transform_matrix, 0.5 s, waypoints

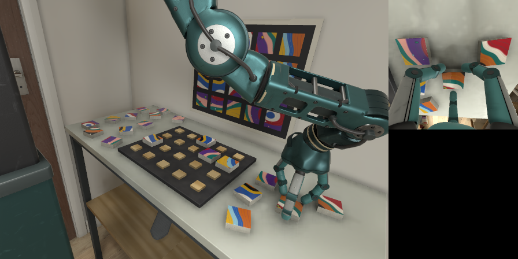R 342 -297 864, 0 0 -100, -40 -91 0, 62, tips 0 -27 153, 24 14 153, -55 32 153. Base. Camera -110 -359 1194, 70 59 -41, 66 -75 6
matrix: 0.915 -0.404 0.002 0.342 -0.404 -0.915 0.001 -0.297 0.002 -0.002 -1.000 0.864; gripper: 0.062; thumb: 0.000 -0.027 0.153; index: 0.024 0.014 0.153; middle: -0.055 0.032 0.153
base: 0.000 0.000 0.000

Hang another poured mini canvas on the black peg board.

matrix: 0.911 -0.413 0.003 0.342 -0.413 -0.911 -0.001 -0.297 0.004 0.000 -1.000 0.859; gripper: 0.050; thumb: 0.000 -0.019 0.153; index: 0.017 0.010 0.153; middle: -0.041 0.024 0.153
